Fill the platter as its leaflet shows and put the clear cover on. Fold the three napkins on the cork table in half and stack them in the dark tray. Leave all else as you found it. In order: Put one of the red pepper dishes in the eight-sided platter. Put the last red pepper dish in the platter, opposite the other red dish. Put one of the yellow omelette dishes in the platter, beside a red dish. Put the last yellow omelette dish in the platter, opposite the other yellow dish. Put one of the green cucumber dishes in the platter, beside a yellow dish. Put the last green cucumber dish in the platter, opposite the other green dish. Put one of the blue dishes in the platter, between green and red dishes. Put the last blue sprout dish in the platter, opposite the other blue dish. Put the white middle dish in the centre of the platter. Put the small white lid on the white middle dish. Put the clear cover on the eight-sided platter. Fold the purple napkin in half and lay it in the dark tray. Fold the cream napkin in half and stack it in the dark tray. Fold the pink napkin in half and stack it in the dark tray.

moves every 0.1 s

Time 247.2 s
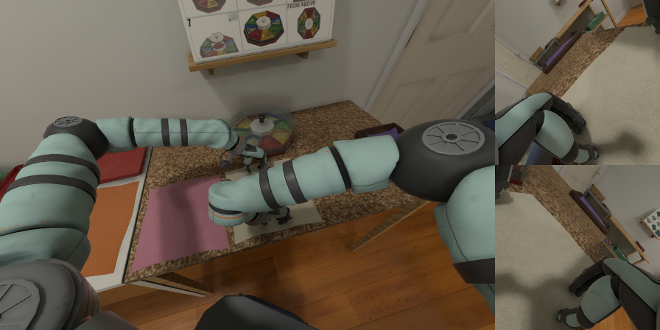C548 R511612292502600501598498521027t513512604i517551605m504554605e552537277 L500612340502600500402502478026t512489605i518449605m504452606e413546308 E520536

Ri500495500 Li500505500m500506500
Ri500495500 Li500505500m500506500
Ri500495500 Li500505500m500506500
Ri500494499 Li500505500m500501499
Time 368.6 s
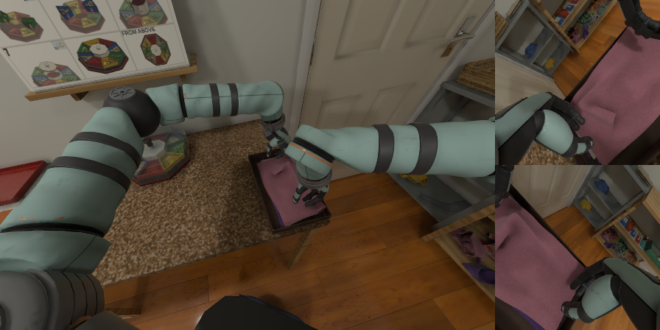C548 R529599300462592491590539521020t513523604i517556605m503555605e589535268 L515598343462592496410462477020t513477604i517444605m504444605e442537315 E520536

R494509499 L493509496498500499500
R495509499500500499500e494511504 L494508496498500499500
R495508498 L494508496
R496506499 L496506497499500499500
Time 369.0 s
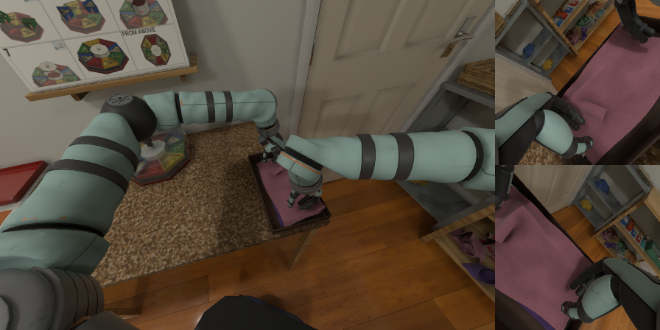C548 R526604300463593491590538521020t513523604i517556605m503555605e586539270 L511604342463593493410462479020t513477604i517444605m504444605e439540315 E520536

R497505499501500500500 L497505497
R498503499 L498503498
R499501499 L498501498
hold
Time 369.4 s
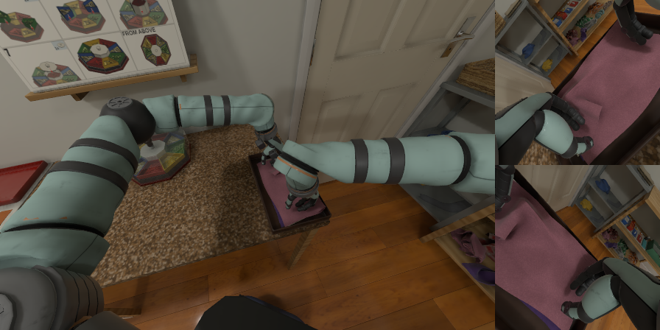C548 R525606300463593491590538521020t513523604i517556605m503555605e585540270 L510606341464593492409463479020t513477604i517444605m504444605e438541315 E520536

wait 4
R501498499
hold
hold
hold
L500499499
R500500498 L501500499
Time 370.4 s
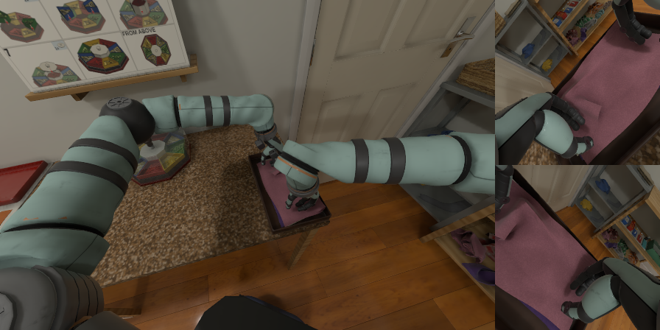C548 R525606300463593491590538521020t513523604i517556605m503555605e586540270 L510606341464593492410463479020t513477604i517444605m504444605e438541315 E520536

R501502498 L501501499
R501503499 L500502498
R500503499 L500504498
R500504499 L500505498
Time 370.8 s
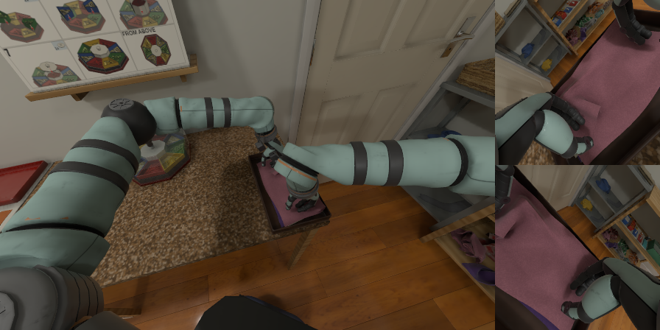C548 R525608300463593491590538521020t513523604i517556605m503555605e585541270 L511608341464593492410463479020t513477604i517444605m504444605e438542315 E520536

R500505499 L500505498
R500504498 L500504499
R498502498 L498502500
R497500498 L497499501
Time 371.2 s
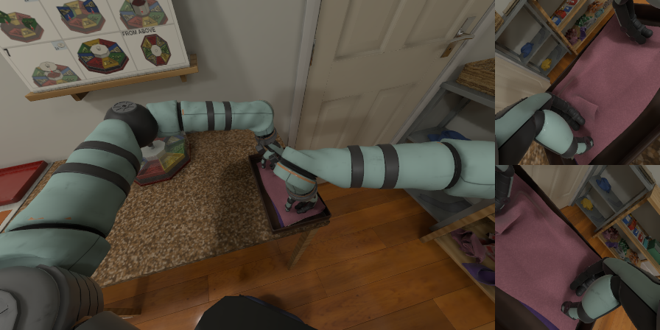C548 R525610300463593491590538521020t513523604i517555605m503555605e585542271 L510610341464593492410463479020t513477604i517444605m504444605e438544315 E520536

R496499498 L495499502
R496500498 L495499503
R496500498 L495499503i501500500
R496499498i500501501m501501501 L495499502
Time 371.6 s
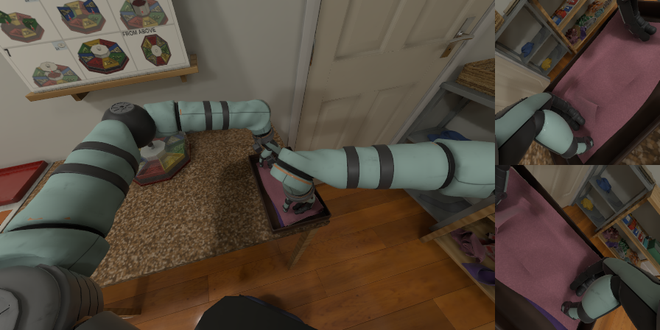C548 R523610300463593491590538521020t513523604i517555605m503555605e584543271 L508610343464593492409463479020t513477604i518445605m504444605e437544315 E520536

R496499498 L495499502
R496499498 L496499502
R496500498i501500500 L496499502
R496500498 L495499502
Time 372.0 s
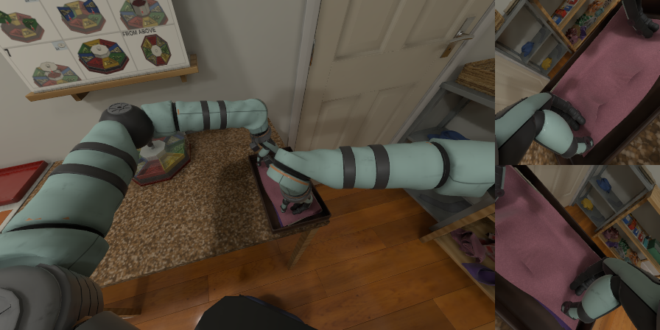C548 R522610299463593491590538521020t513523604i518556606m504556606e582543272 L507610344464593492409463479020t513477604i518445605m504444605e436544315 E520536

R496500498 L495499502i499499500
R496500498m499501500 L495499502
R496500498 L496499502
R497500498 L497499501
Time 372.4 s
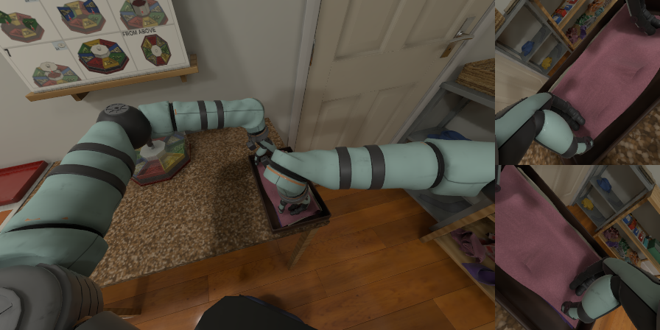C548 R520610299463593491590538521020t513523604i518555605m503556605e581543272 L505610345464593492409463479020t513477604i517445605m504444605e434544315 E520536

Ri499501500 L498499500i500499501
R499500499 L499499500m499500500
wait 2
Li500498500
Lm501500500
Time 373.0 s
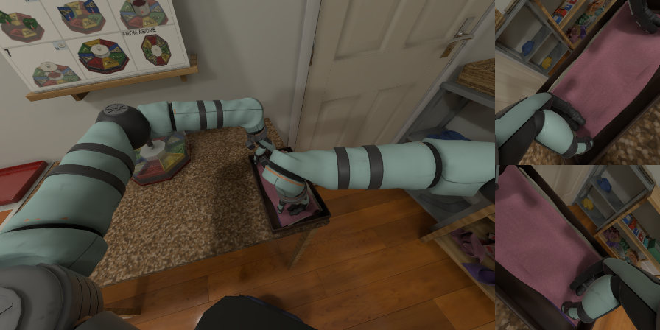C548 R519610299463593491590538521020t513523604i517555605m503556605e581543273 L504610346464593492409463479020t513477604i518445605m503444605e434544315 E520536

hold
R499499498
R498499498 L499499500
R497500498 L498499501
R496500498 L498499501
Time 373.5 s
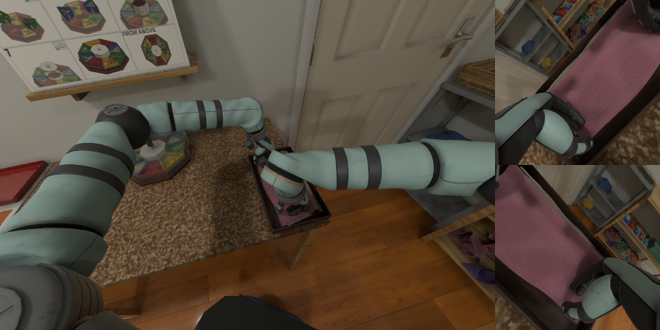C548 R519610299463593491590538521020t513523604i517556605m503556605e580543273 L503610346464593492409463479020t513477604i518445605m504444605e434544315 E520536

R496499498i501501501 L498499501
R497496499 L499496501
R498493499m501500500 L499493500
R500491499 L500491499i500498500
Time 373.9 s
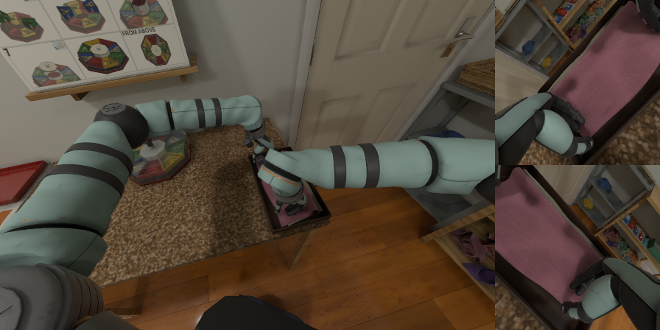C548 R517608298463593491590538521021t513523604i518557606m504556605e579542273 L503608347464593492409463479020t513477604i518443605m504444605e433544314 E520536

R501490499i500499499 L501489498i500501500
R503489499 L501489498
R504489499m499500500 L502490499
R506488499 L503490499
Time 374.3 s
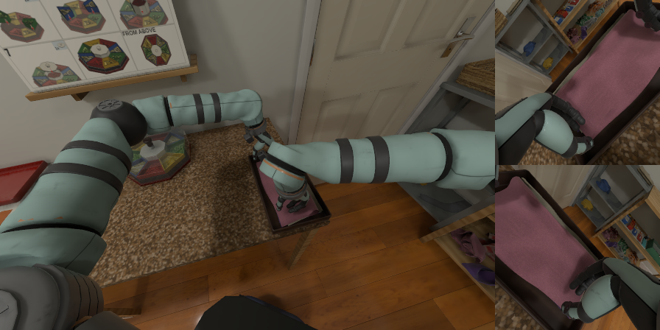C548 R519604298463593491590538521020t513523604i518556605m504556605e580539272 L504604347464593492409463479020t513477604i518444605m504444605e434542315 E520536

R508487499 L503490499
R510486499 L504489499
R511485499 L504488498
R512483499 L505488498
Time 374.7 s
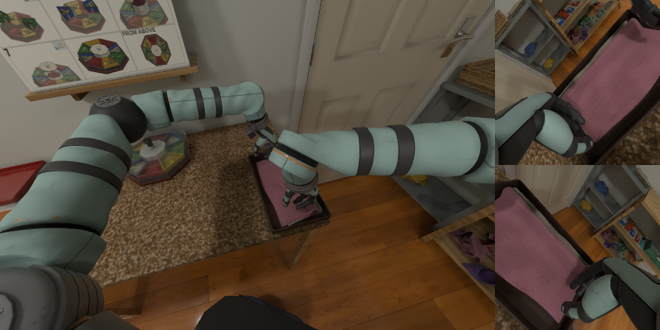C548 R523598298463593491590538521020t513523604i518556605m503556605e584535270 L505600347464593492410463479020t513477604i518444605m504444605e435540314 E520536

R513482499 L505488499
R512483499 L505488499
R511485499e508495495 L505488499
R510487500 L504489499
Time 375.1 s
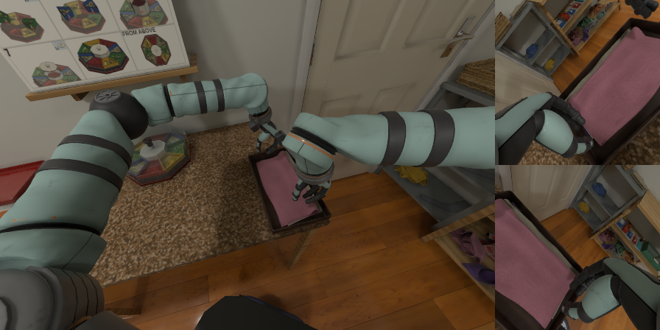C548 R528591299463593491590538521020t513523604i518556605m503556605e589530267 L507595347464593492410463479020t513477604i518444605m504444605e436538315 E520536

R508489499 L503492499
R505492499 L502494498
R503495499 L501496498
L501497499
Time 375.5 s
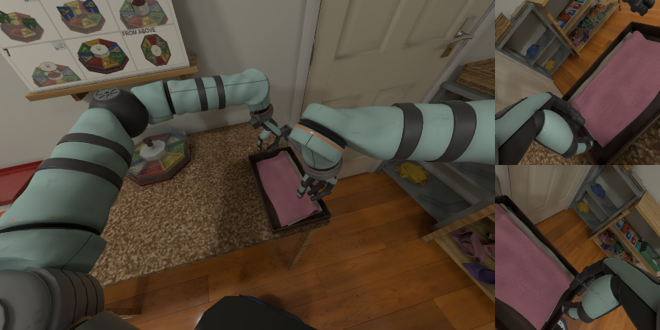C548 R530589299463593491590538521020t513523604i518556605m503556605e591528266 L508594347464593492410463479020t513477604i518444605m504444605e437537315 E520536

hold
hold
hold
L501499499500500499500
L504500500500500497500
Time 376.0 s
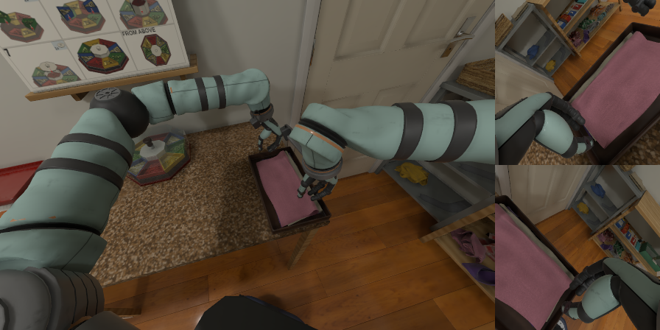C548 R530589299463593491590538521020t513523604i518556605m503556605e591528266 L509594347465593492409464479020t513477604i518444605m504444605e437537315 E520536

L508502501501500495500
L511504501502500493500
L514505502502500491500
L516506503502500490500e503510501
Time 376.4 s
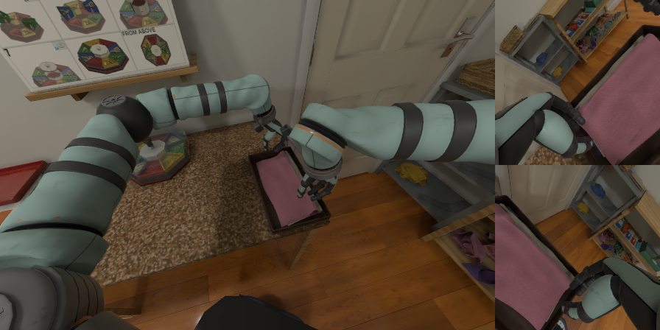C548 R530589299463593491590538521020t513523604i518556605m503556605e591528266 L514596348476597494406475478020t513477604i518445605m504444605e437540315 E520536

L517507503503500489500
L516506503503500489500
L513507502502500491500
L509508502502500494500
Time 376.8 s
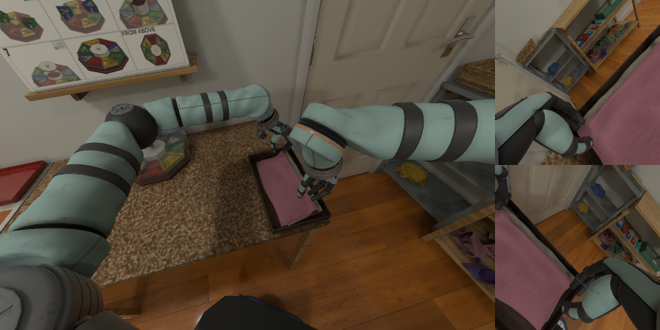C548 R530589299463593491590538521020t513523604i518556605m503556605e591528266 L521600350490599497403489478020t513477604i518445605m504444605e438545315 E520536

L506508501501500496500
L504508499501500497500
L502508498
L501507499
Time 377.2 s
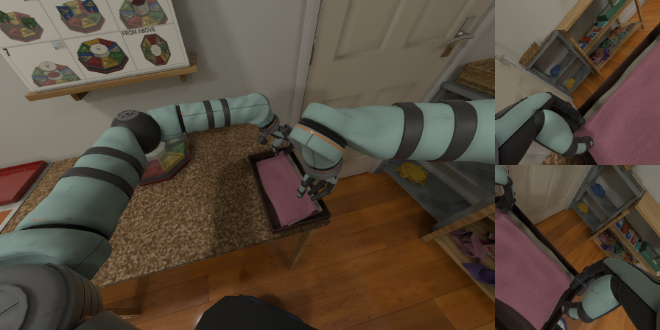C548 R530589299463593491590538521020t513523604i518556605m503556605e591528266 L523604350493600498403493478020t513477604i518445605m504444605e438548315 E520536

L500507499
L500507499
L500506499
L500506499
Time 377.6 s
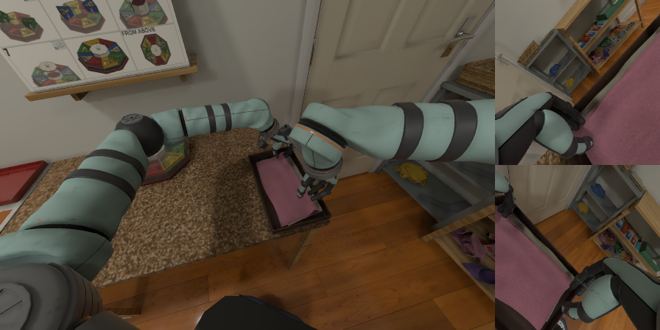C548 R530589299463593491590538521020t513523604i518556605m503556605e591528266 L523608351493600498403493478020t513477604i518445605m504444605e438551315 E520536

L500505498
L500504498
hold
L500500499
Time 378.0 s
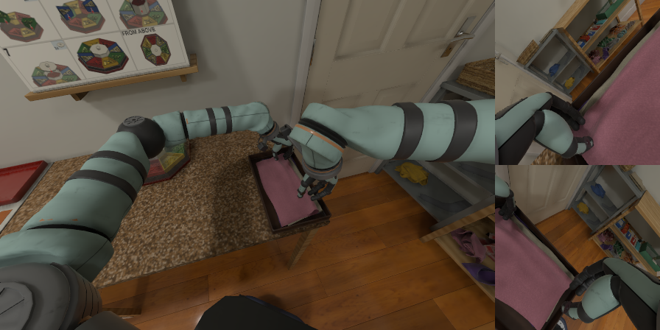C548 R530589299463593491590538521020t513523604i518556605m503556605e591528266 L523610351493600498403493478020t513477604i518445605m504444605e439552315 E520536

hold
hold
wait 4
L500497498m499500500
L500494498
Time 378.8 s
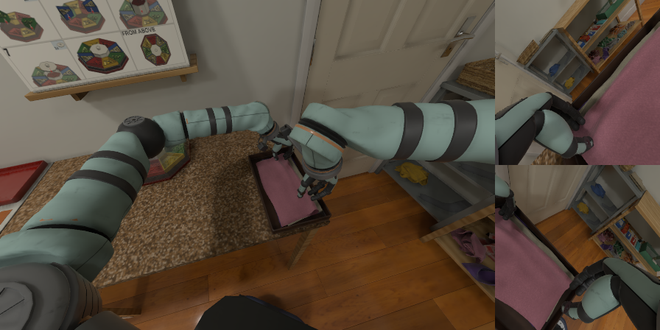C548 R530589299463593491590538521020t513523604i518556605m503556605e591528266 L523610350493600498403493478020t513477604i518445605m504444605e439552315 E520536

L500492499
L500491499
L500490499m501500500
L500490499
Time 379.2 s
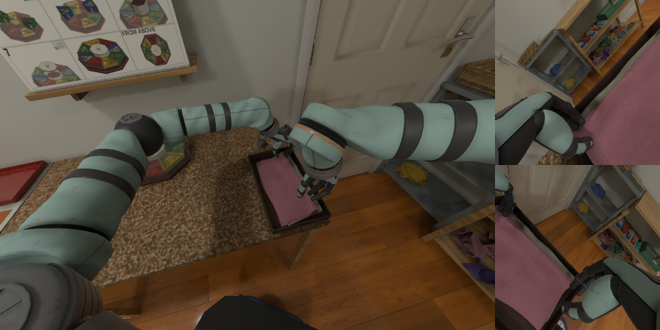C548 R530589299463593491590538521020t513523604i518556605m503556605e591528266 L523607351493600498403493478020t513477604i518445605m503444605e438550315 E520536

L500489498
L499488498
L498487498500500501500
L497486497499500502500
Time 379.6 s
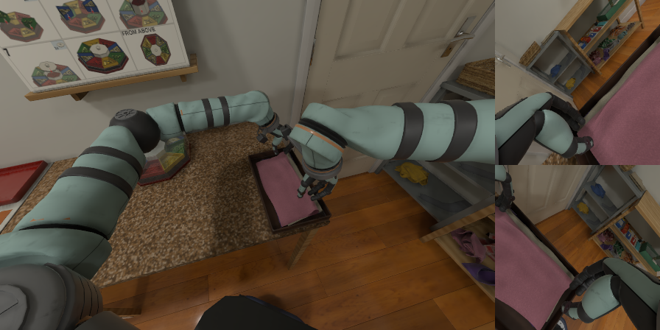C548 R530589299463593491590538521020t513523604i518556605m503556605e591528266 L522602350492600498403492478020t513477604i518445605m504444605e438548315 E520536

L496484497499500503500
L495482496499500504500
L494482496499500505500
L494484496499500504500
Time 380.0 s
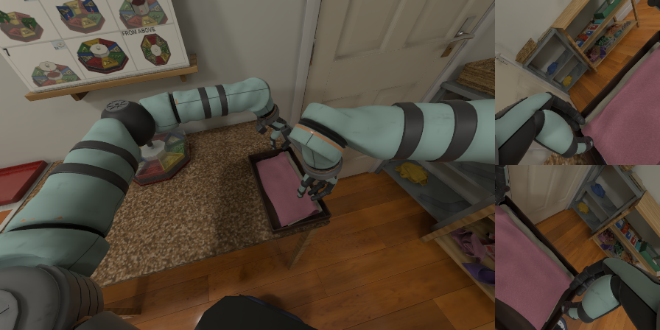C548 R530589299463593491590538521020t513523604i518556605m503556605e591528266 L520595349486599497404486478020t513477604i518445605m504444605e437543315 E520536

L495487496500500503500
L497490497500500502500
L498494498
L499496499500500501500
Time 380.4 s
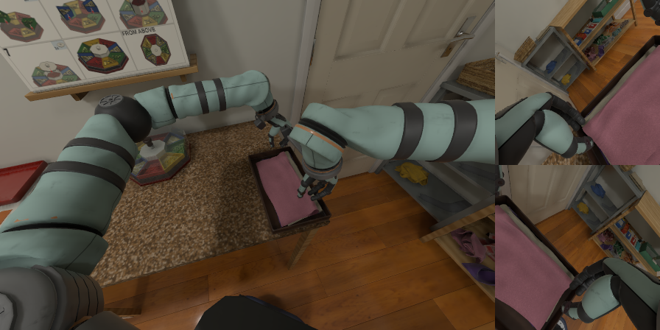C548 R530589299463593491590538521020t513523604i518556605m503556605e591528266 L518592348484599496404483478020t513477604i518445605m504444605e437540315 E520536

hold
hold
hold
R502497499t500494500i499506500m500506500 L499496497t500506500i500494500m500494500
R503494499t500488500i499512500m500511500 L498493496t500512500i500488500m500489500
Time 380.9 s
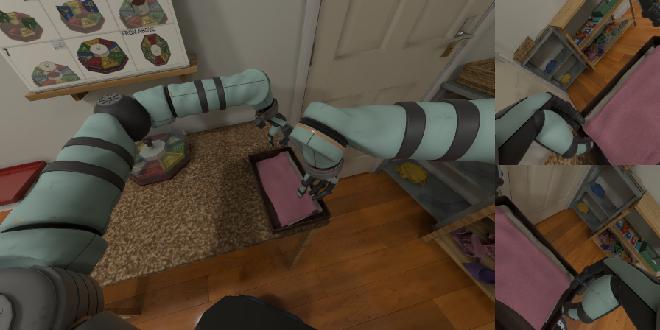C548 R531588299463593491590538521026t513520604i518559605m503559605e591528266 L518591348483599496404483478026t513480604i518442605m504441605e437540315 E520536

R505491498t500484500i500516500m500516500 L495489495t500516500i500484500m500484500
R507488498t500482500i500518500m500517500 L493485493t500518500i500482500m500482500
R510485497t500481500i500518500m500518500 L491481491t500519500i500482500m500482500e492488497
R512484497t500482499i500517499m500518500 L489479490t500518499i500484499m500482500
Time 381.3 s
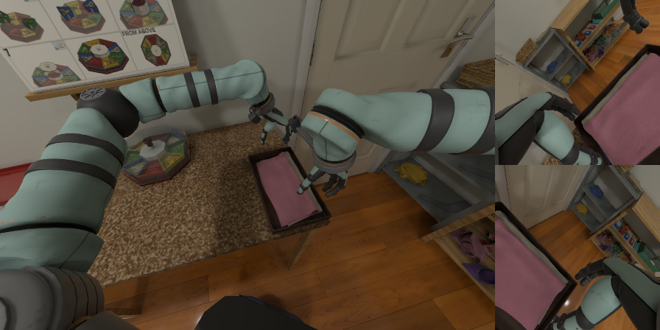C548 R534584298463593491590538521064t513502605i518578606m503577606e593525263 L515586346484599497404483478064t513498605i518422606m504422605e433536314 E520536

R513484496 L488480488i500489499
R515486495 L486483487t500506499
R517486494 L485484487
R517487493 L485485486
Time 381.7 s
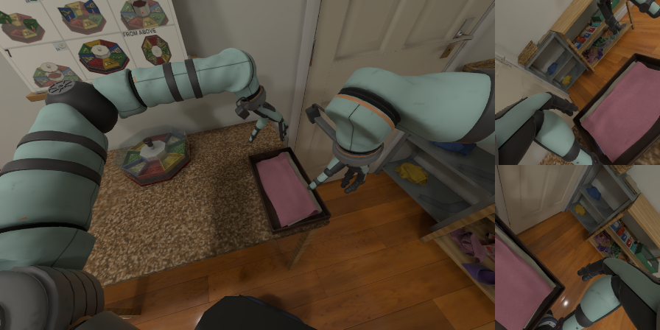C548 R541578297463593492590538521081t513490603i518589604m503590606e599521258 L508578340484599497404483478081t513510603i518413605m504411605e426531311 E520536

R517488492t500499500 L484486485
R518488492 L484486484
R518489492 L484487484
R518489493 L484488484
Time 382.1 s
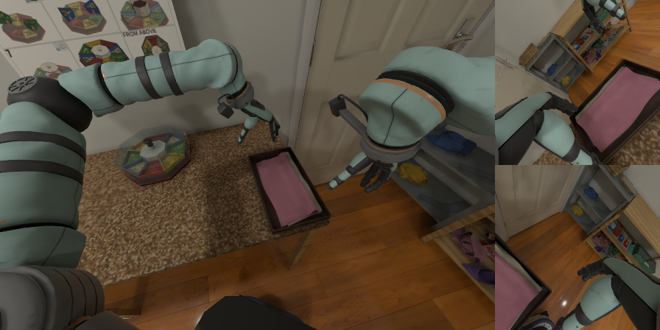C548 R549573294463593492590538521081t513489603i518589604m503590606e605518252 L501572334484599497404484478081t512510603i518413605m504410605e418528308 E520536

R518490493 L484488485
R517490493 L484488486
R514491493 L487490487
R511493494 L490492489
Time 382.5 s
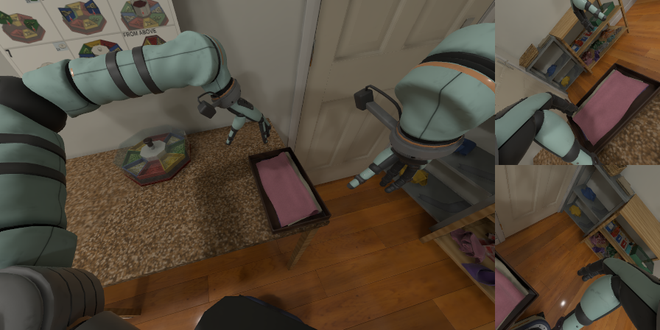C548 R555570291463592492590538521081t513489603i518589604m503590606e609516245 L496569329484599497404483478081t512510603i518413605m504410605e411525304 E520536

R508495496 L493494493
R505496498 L496496496
L498497498
hold
